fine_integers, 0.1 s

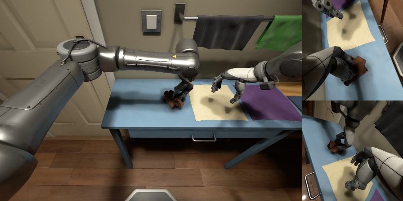R 504 -304 952, 1 0 -100, 84 54 0, 64, tips 12 11 134, 25 91 135, 6 92 136, -11 91 131. L 561 -119 876, -10 50 -86, -34 80 50, 3, tips 18 -45 133, 24 -64 135, 7 -64 135, -11 -59 132. Base. Head 0 48. Camera 134 -3 1330, 67 0 -75, 0 -100 0
50434,-30431,95200,15033,27494,-3,6437,1205,1080,13414,2504,9114,13540,618,9159,13563,-1149,9136,13148,56100,-11888,87629,5664,-29685,-8257,283,1774,-4496,13276,2387,-6359,13501,651,-6438,13492,-1117,-5886,13166,0,0,0,-9,8372

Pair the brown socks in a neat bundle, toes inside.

50432,-30408,95204,15032,27497,-4,6444,1250,1057,13417,2478,9177,13541,592,9164,13545,-1146,9180,13148,56421,-12835,87461,5419,-29676,-8822,0,2183,-7627,11641,2159,-4298,12609,637,-5401,13011,-1118,-5895,13140,-8,-18,0,-12,8363
